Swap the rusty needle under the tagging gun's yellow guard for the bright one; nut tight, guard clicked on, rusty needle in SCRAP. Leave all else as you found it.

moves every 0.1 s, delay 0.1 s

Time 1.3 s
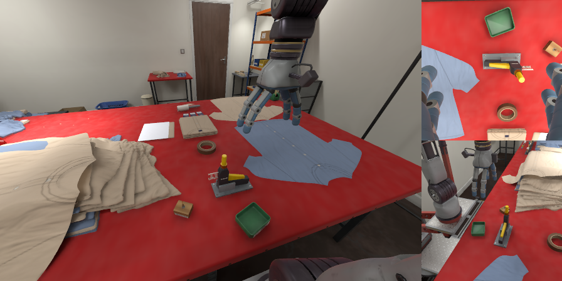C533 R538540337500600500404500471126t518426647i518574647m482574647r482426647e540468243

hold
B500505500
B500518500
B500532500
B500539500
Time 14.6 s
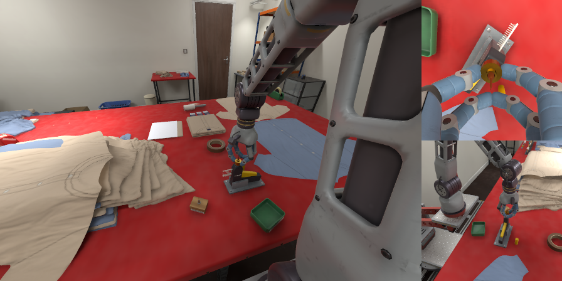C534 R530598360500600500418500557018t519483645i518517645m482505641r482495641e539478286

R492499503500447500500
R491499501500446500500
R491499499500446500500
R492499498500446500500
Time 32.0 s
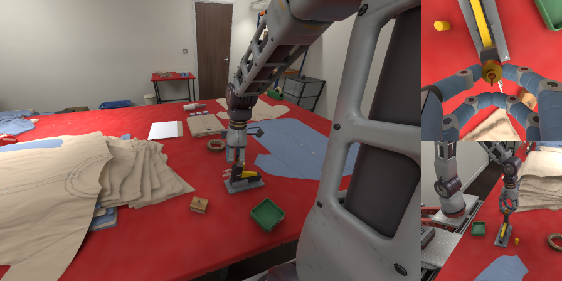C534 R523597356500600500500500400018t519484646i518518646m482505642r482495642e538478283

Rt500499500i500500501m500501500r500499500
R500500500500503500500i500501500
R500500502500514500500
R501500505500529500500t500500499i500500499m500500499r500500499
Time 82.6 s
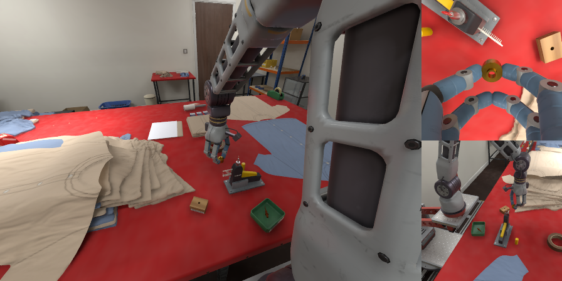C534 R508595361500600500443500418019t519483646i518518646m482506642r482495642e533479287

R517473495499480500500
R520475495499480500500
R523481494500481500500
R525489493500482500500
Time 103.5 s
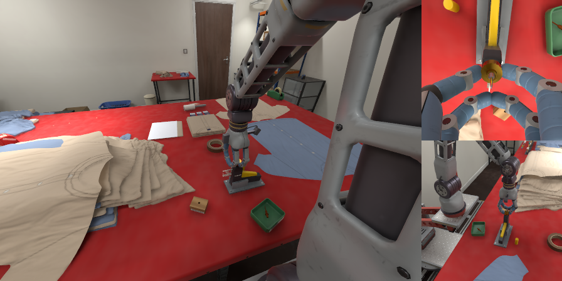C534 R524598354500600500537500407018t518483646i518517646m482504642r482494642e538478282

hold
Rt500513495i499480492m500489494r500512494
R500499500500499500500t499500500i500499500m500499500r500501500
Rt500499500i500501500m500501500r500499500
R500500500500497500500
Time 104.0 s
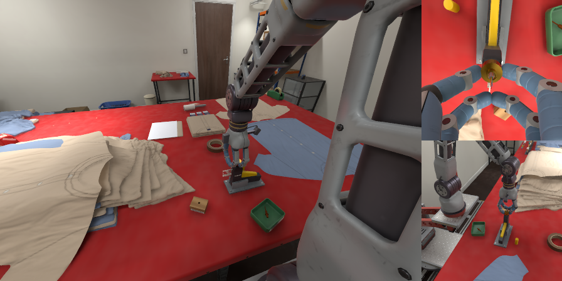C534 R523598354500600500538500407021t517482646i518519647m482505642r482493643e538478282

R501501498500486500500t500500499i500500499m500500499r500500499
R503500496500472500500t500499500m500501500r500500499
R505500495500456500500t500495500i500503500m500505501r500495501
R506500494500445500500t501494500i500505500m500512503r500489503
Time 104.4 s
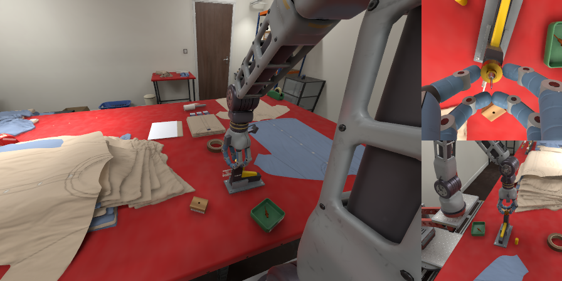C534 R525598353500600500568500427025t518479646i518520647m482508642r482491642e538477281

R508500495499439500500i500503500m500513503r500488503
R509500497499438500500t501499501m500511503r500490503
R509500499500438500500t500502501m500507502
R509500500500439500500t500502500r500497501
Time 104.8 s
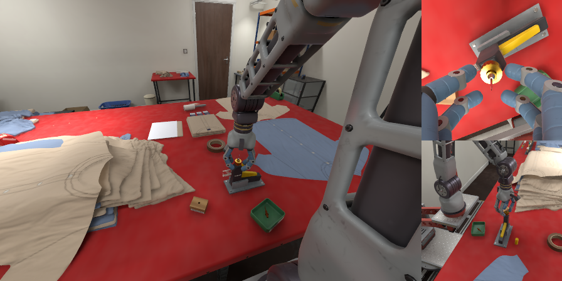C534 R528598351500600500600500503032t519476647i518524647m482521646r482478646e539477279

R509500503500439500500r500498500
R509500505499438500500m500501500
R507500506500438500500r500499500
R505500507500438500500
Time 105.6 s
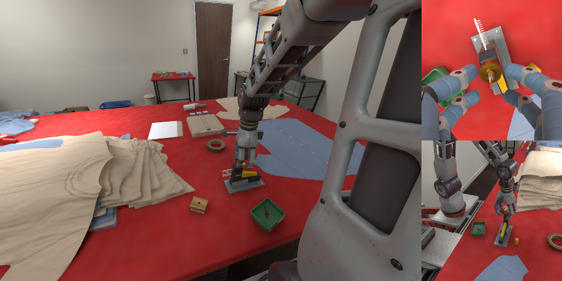C534 R532598356500600500492500600031t518477646i518524647m482523646r482477646e540478282

R496500508500438500500
R494500508500438500500
R493500506500438500500
R492500504500438500500
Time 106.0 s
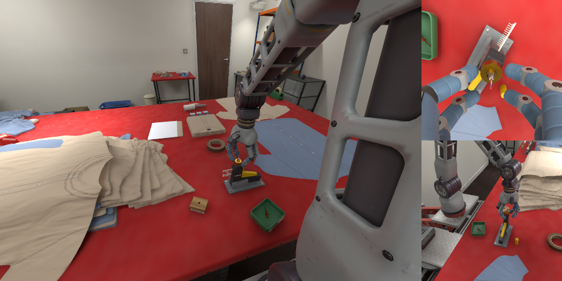C534 R530598360500600500413500550031t518477646i518524647m482523646r482477646e539478286

R491500502499438500500
R490500500499439500500
R491500498500439500500
R492500497500438500500
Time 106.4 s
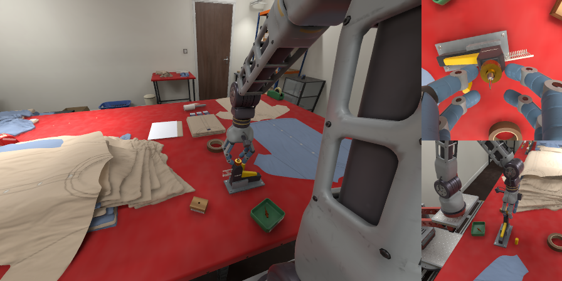C534 R526598360500600500406500466031t518477646i518524647m482523646r482477646e538479286

R492500495500438500500
R493500493499438500500
R496500492499439500500
R497500492500443500500
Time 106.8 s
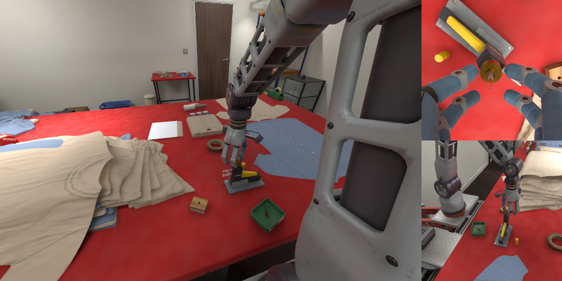C534 R524598358501600500455500411031t518477646i518524647m482523646r482477646e537478285

R498500494500462501500
hold
hold
R500500500500500500500
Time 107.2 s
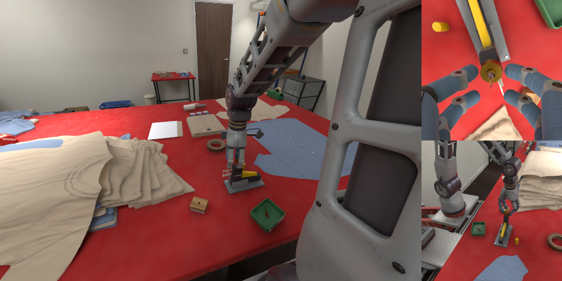C534 R523598356500600500498500400031t518477646i518524647m482523646r482477646e538478283

hold
Rt500501500i500498500m500499500r500501500
Rt500505500i500495500m500495500r500505500
Rt500508500i500495500r500508500
Rt500505500i500495500m500495500r500504500
Rt500499500i500498500m500495500r500505500
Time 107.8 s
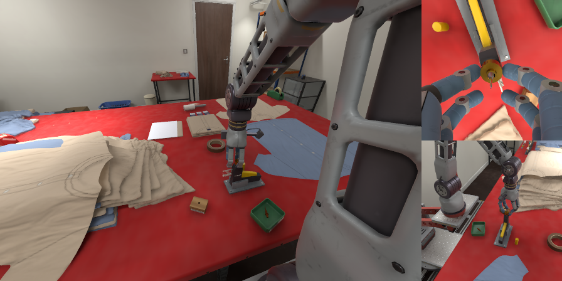C534 R523598356500600500498500400023t518481647i518520647m482518646r482483646e538478283

Ri500500499m500495500r500504500
Rt500509497i500489496m500492497r500509497
Rt500522491i500472487m500476487r500525487
Rt500532483i500458475m500464476r500536476
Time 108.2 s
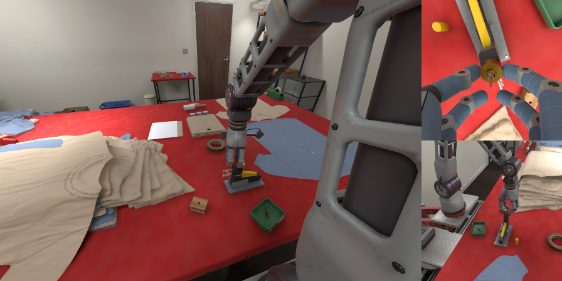C534 R523598356500600500498500400020t518482646i518518646m482507643r482494643e538478283

Rt500533481i500456471m500468477r500531477
R501499501500502500500i500456472m500470480r500530480
R501499502500513500500t500532482r500529480
R501499504500526500500
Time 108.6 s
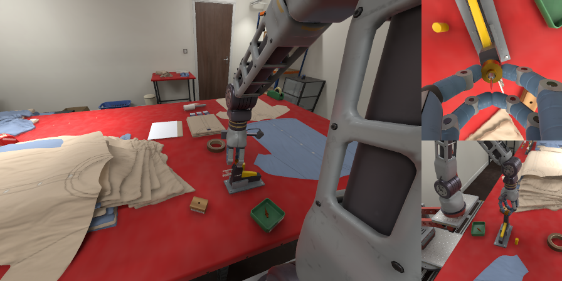C534 R523598356500600500491500400018t518484646i518517646m482505641r482496641e538478284

R502499506500540500500t500531483i500457473m500471480
R503499507500550499500
R505499507500554499500
R506499506501555500500
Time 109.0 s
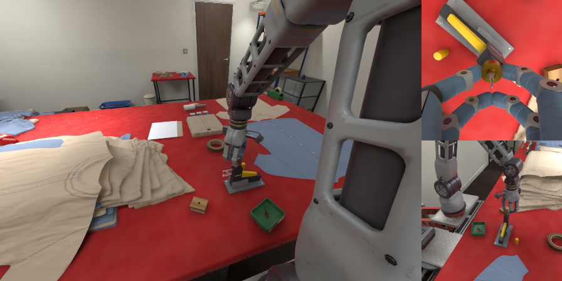C534 R524598359500600500441500419018t518483646i518517646m482505641r482496641e538478285

R507499504501555500500m500472481r500528481
R508499503500555500500
R508500502500555500500
R508499500500555500500
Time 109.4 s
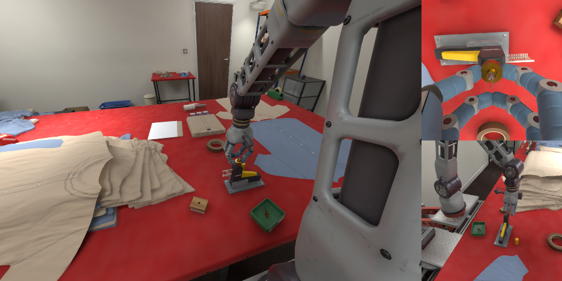C534 R527598360500600500400500493018t518484646i518517646m482505641r482496641e538479287

R508499498500555500500i500458474
R508499497500555500500
R507499496500551500500
R505499496500545500500
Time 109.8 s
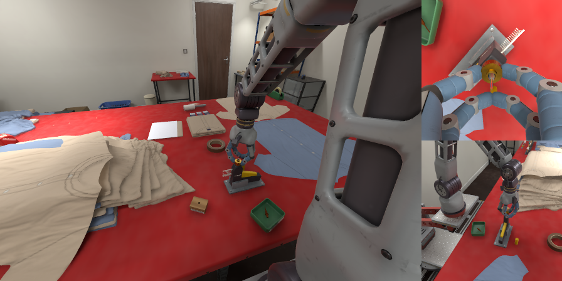C534 R531598359500600500422500563018t518484646i518517646m482505641r482496641e539478285

R504499496500538500500
R502499496500531500500
R501499498500519500500t502530484i499458474m500472482
hold
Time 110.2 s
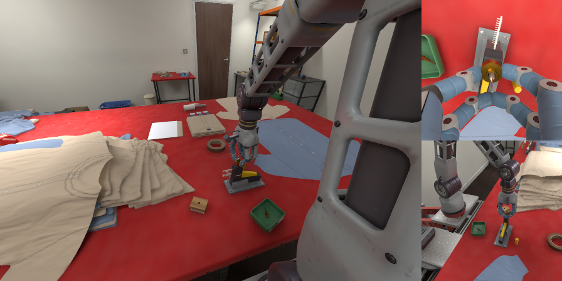C534 R532598358500600500455500589018t517483646i518517646m482505641r482496641e540478284

hold
Ri499459475r500527482
Rt501523489i499467483m500478487r500521487
Rt500508497i500488496m500492496r500508496
R500500500500500500500t500499500i500500501m500500501r500501500
R500500500i500501500m500501500r500500499
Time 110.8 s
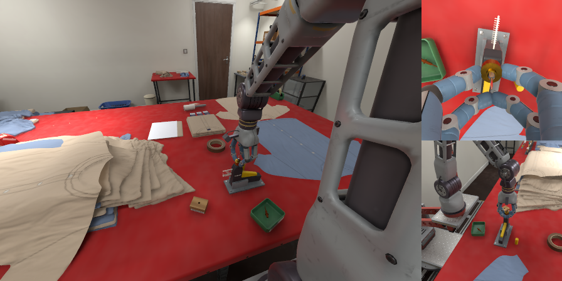C534 R532598358500600500455500589019t517483646i518517646m482505642r482495642e540478284

Rr500500499
Rt500500499i500500499m500500499r500500499
R500498500t500498499i500502499m500502499r500498500
R500488500t501495500i500505500m500509502r500491502
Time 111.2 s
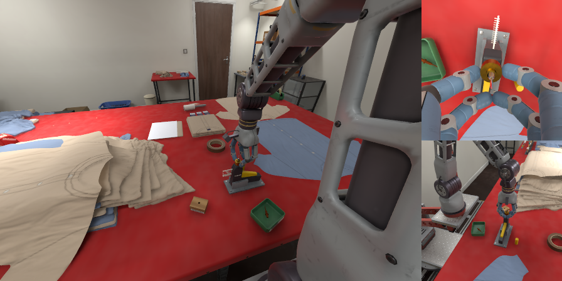C534 R532598358500600500455500589024t517480646i518520646m482508642r482493642e540478284

R500476500t501494500i500505500m500512503r500488503
R500468500t501497501i500503501m500512504r500488504
R501468502500498500500t500500501i500500501r500492502
R504478509499492500500i500499500m500505501r500495501
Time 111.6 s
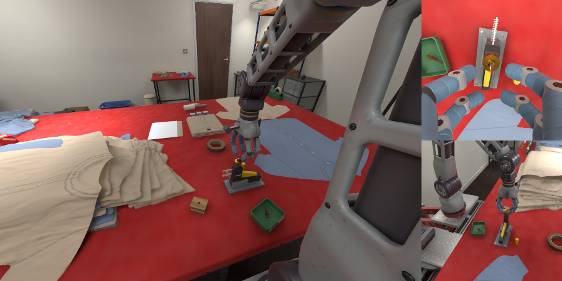C534 R532587358500600500455500589033t518475647i518524647m482521646r482480646e540477277

R507490518499485500500t500501500r500497501
R509502523500482500500
R509509523500481500500
R508516522500481500500
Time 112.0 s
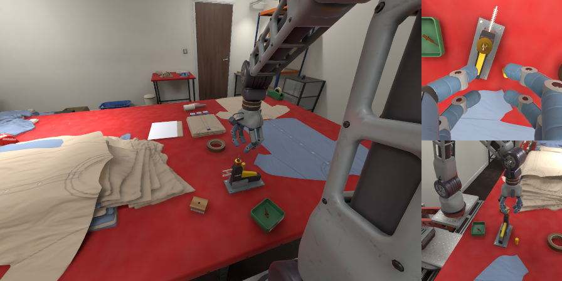C534 R535586366500600500435500576031t518476647i518523646m482523646r482477647e541478284

R507519520500481500500
R507520518500481500500
R506521517500481500500
R505522516500481500500
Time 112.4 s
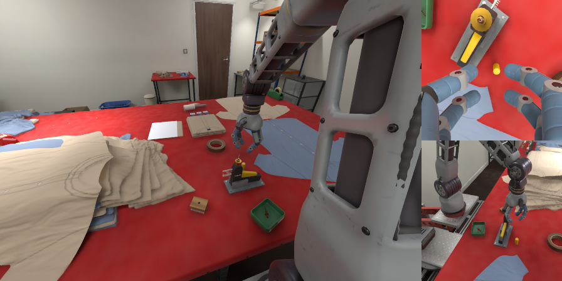C534 R538594374500600499417500556031t518476647i518523646m482523646r482477647e541481295

R504523515501481500500
R504523514501481500500
R504523513500481500500
R504524513500482500500
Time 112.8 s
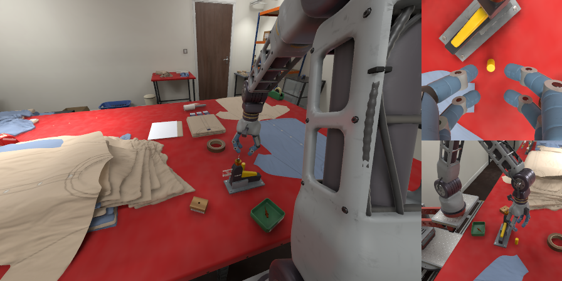C534 R539603380500600500405500532031t518476647i518523646m482523646r482477647e542485304

R503524512500482500500
R503524511501481500500
R503524511500482500500
R502522508500486500500
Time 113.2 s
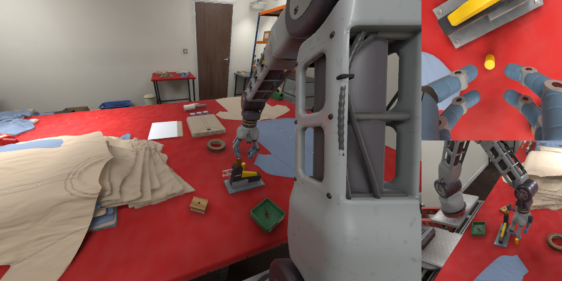C534 R541612384500600500400500509031t518476647i518523646m482523646r482477647e542489311

R501518506500490500500
R500510502
hold
hold
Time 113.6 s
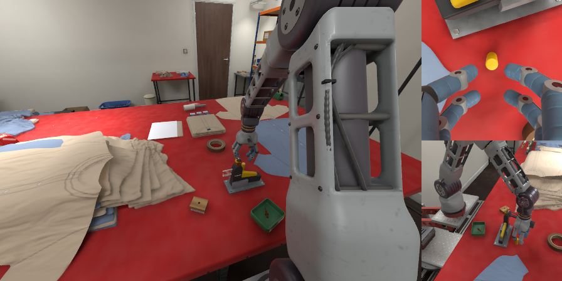C534 R541618386500600500400500497031t518476647i518523646m482523646r482477647e542492317

R500500500
R500502500
R500511501
R500521501
R500527501
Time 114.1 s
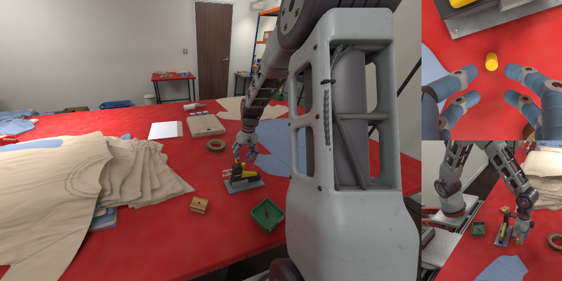C534 R541620386500600500400500498031t518476647i518523646m482523646r482477647e542494319

R500525500
R500516500
R500506500501499500500
R500500500
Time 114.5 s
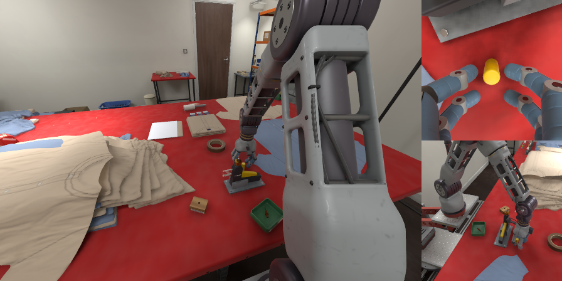C534 R541629386500600500400500498031t518476647i518523646m482523646r482477647e542497323

hold
Rt500502500i500499500m500499500r500502500
Rt500505500i500496500m500496500r500505500
R499499500t500505500r500505500
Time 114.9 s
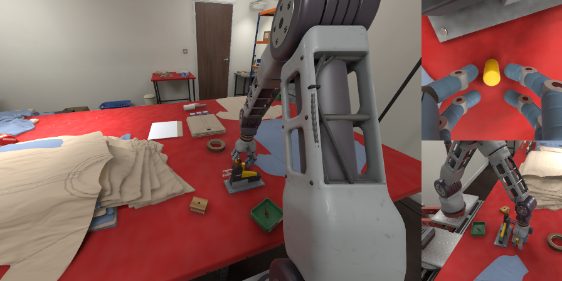C534 R541629386500600500400500497029t518477647i518523646m482523646r482478647e542497323

Rt500505500i500496500m500496500r500505500
Rt500505500i500496500m500496500r500505500
Rt500505500i500496500m500496500r500505500
Rt500505500i500496500m500496500r500505500
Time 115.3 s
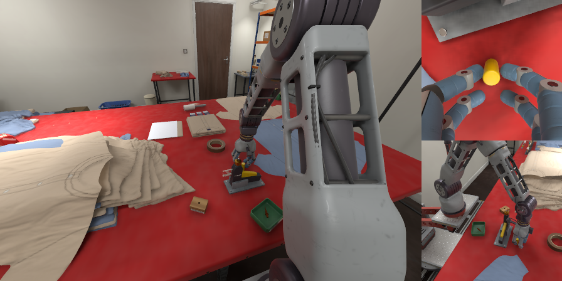C534 R541628386500600500400500497017t518484647i518518646m482518646r482484647e542497323

Rt500503500i500498500m500496500r500505500
Rt500499500i500501500m500496501r500505500
Rm500496501r500505500
Rm500495500r500505500
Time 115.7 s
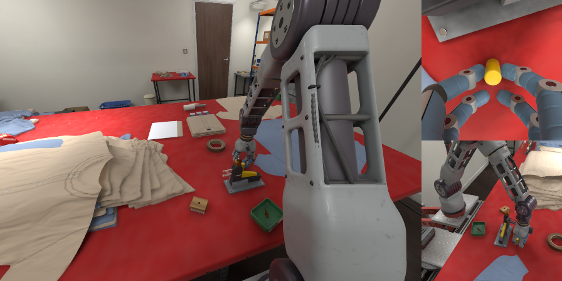C534 R541628386500600500400500497016t518485647i518518647m482513647r482490647e542497323

Ri500499500m500494500r500505500
Rm500494500r500504500
Rt500501500m500497500r500501500
Rt500508497i500490496m500491495r500509495
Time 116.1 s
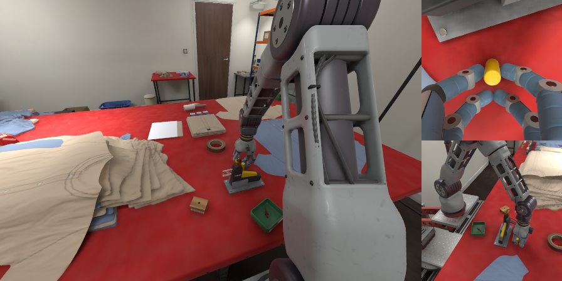C534 R541628386500600500400500497017t518485647i518517647m482508648r482494647e542497323

Rt500514494i500481492m500483490r500518490
R500498500t500517492i500476489m500478487r500524486
R500488499i500477490r500522488
R499476498
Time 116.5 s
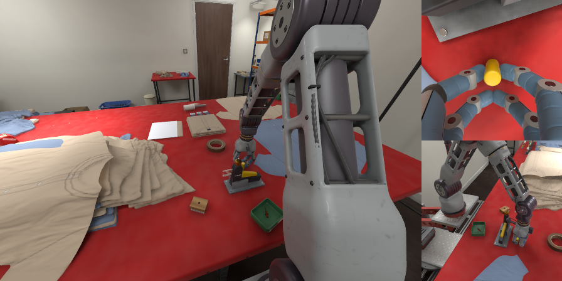C534 R541627386500600500400500497012t518487646i518515646m482506646r482496646e542496322

R496463493
R494456488
R492451484
R491451483
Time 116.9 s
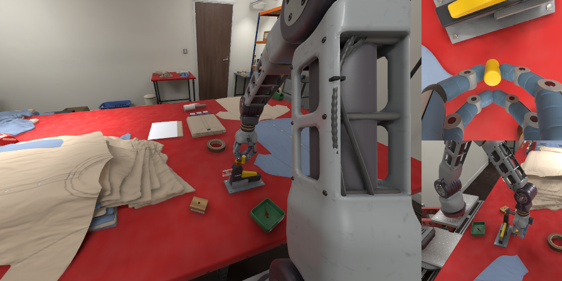C534 R539610382500600501400500497012t518487646i518515646m482506646r482496646e541488309

R490450481
R489451480
R488453478499501499500
R487455476
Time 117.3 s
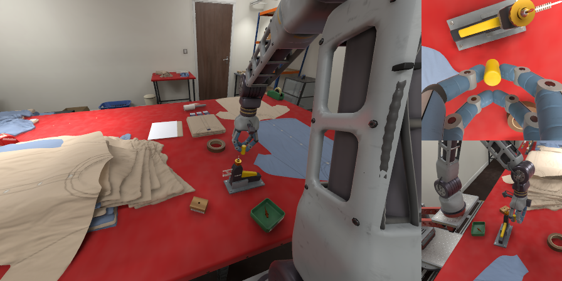C534 R534590374500600501400500497012t518487646i518515646m482506646r482496646e540481293

R485460471
R484469468
R486490475
R491508484
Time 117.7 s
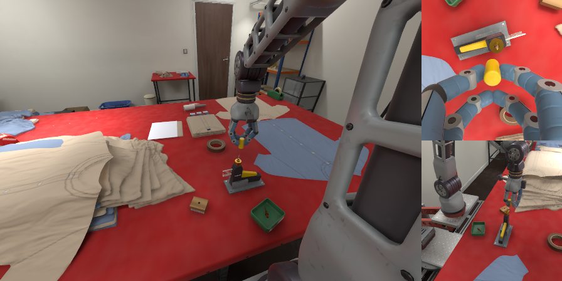C534 R528578362501600501400501498012t518487646i518515646m482506646r482496646e540477278

R496512493
hold
hold
hold
R501507501500500501500t500524488i500467482m500468479r500532478
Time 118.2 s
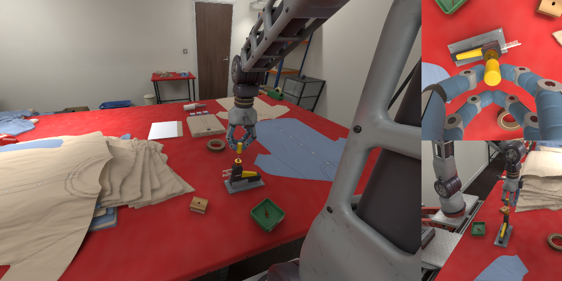C534 R527581360501600500400501498012t518487646i518515646m482506646r482496646e540477277

R502515501t500531482i500458473m500460469r500540468
R502521501t500531481i500458472m500460468r500540467
R501521501i500457471m500460468r500540467
R500518500
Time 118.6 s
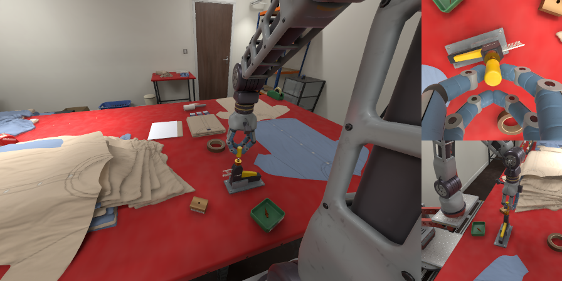C534 R528588361500600500400500498010t518489646i518515646m482506645r482497645e539477281

R500513500
R500510500
R500510500
R500509500
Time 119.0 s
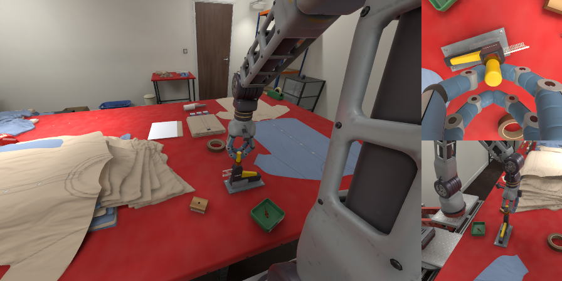C534 R528592361500600500400500498010t518489646i518515646m482506645r482497645e539478283

R500511500
R500511500
hold
hold
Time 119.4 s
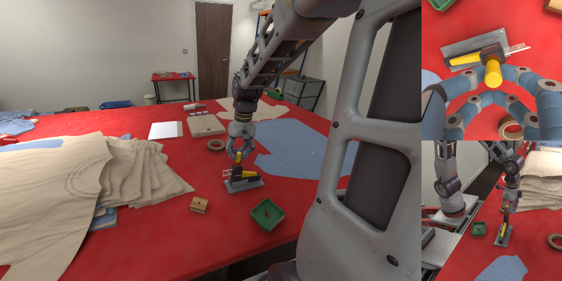C534 R528593361500600499400500498010t518489645i518515645m482506645r482497645e539478284

R499502499
R499496499
R500497500
R500498500
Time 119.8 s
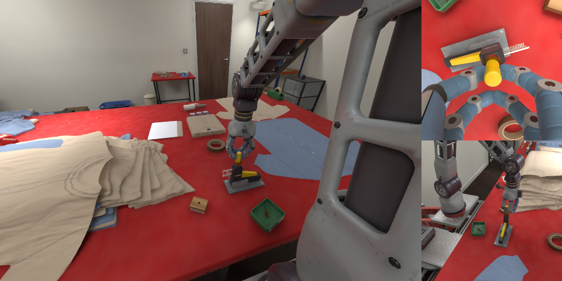C534 R528592361500600499400500498010t518488646i518515645m482506645r482497645e539478284

hold
hold
R500499500500499500500t500524487i500466481m500468478r500532477
R500501500t500508496i500487495m500488494r500512494
Rt500499500i500499500m500500501r500501500
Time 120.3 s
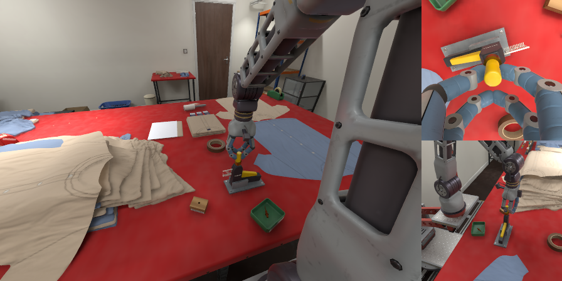C534 R528592361500600500400500497011t518488646i518515646m482506646r482496645e539478283

Ri500501500m500501500r500499500
hold
R500499500t500500499m500500499r500500499
R500490500t500498499i500502499m500502499r500498499
R499479500t500493500i500507500m500508500r500492500
